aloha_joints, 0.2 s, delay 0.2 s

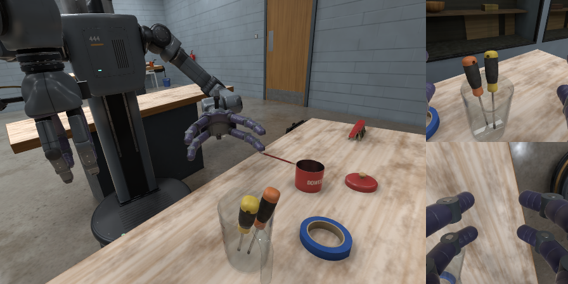R joints 95 48 -95 82 -87 89 38, 662 -210 265, 0 0 -100, -100 7 0, 48, tips 22 -33 176, 22 33 176, -22 33 176, -22 -34 176. L joints 15 42 -28 102 -141 8 -85, 752 88 244, 88 -47 -7, -47 -88 0, 151, tips 22 86 176, 22 -86 176, -22 -86 176, -22 85 176. Torso joints 529. Camera 1136 -190 454, -78 49 -40, 56 82 -8
[0.268, 0.728, -0.495, 1.772, -2.464, 0.146, -1.481, 1.00, 0.022, 0.086, 0.176, 0.022, -0.086, 0.176, -0.022, -0.086, 0.176, -0.022, 0.085, 0.176, 1.656, 0.840, -1.663, 1.430, -1.513, 1.547, 0.661, 0.31, 0.022, -0.033, 0.176, 0.022, 0.033, 0.176, -0.022, 0.033, 0.176, -0.022, -0.034, 0.176, 0.529]

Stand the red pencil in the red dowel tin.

[0.169, 0.864, -0.408, 1.845, -2.413, 0.222, -1.438, 0.78, 0.022, 0.070, 0.176, 0.022, -0.065, 0.176, -0.022, -0.066, 0.176, -0.022, 0.066, 0.176, 1.657, 0.841, -1.663, 1.430, -1.512, 1.548, 0.661, 0.31, 0.022, -0.033, 0.176, 0.022, 0.033, 0.176, -0.022, 0.033, 0.176, -0.022, -0.033, 0.176, 0.528]
